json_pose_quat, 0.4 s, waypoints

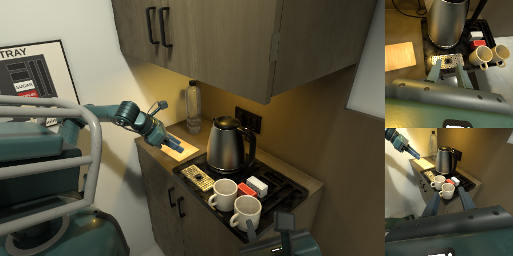R 394 -202 239, 55 77 -33, 83 -46 30, 46. L 432 218 176, 67 -18 -72, -27 -96 0, 35. Base. Camera 125 -399 629, 45 75 -49, 84 -53 -5
{"right": {"position": [0.394, -0.202, 0.239], "rotation": [0.179, -0.655, -0.487, -0.550], "gripper": 0.046}, "left": {"position": [0.432, 0.218, 0.176], "rotation": [0.049, 0.918, -0.126, 0.372], "gripper": 0.035}, "base": [0.000, 0.000, 0.000]}

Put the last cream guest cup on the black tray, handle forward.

{"right": {"position": [0.393, -0.202, 0.239]}, "left": {"position": [0.433, 0.220, 0.177], "rotation": [0.047, 0.918, -0.127, 0.372]}}
